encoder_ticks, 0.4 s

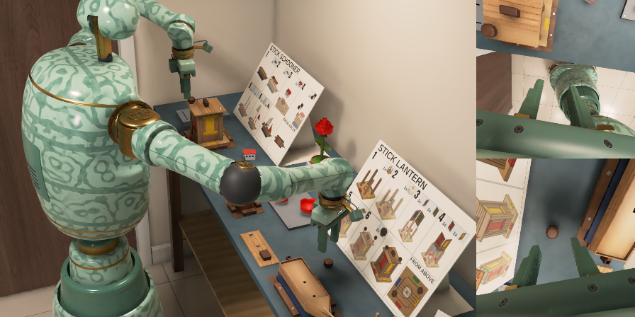R joints 97 74 -104 87 -116 89 -124, 465 -501 84, 0 0 -100, -93 -36 0, 45. L joints 130 47 -110 127 -101 97 -146, 384 181 245, 2 0 -100, -21 -98 0, 36. Torso joints 300. Base. Camera -393 -1575 1143, 41 75 -51, 88 -48 0
3151,2892,869,3037,731,3057,636,45,3522,2580,802,3494,895,3146,383,36,300,0,0,2048

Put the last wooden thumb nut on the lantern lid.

3117,2871,869,3010,746,3016,646,45,3522,2580,802,3494,895,3146,383,36,300,0,0,2048
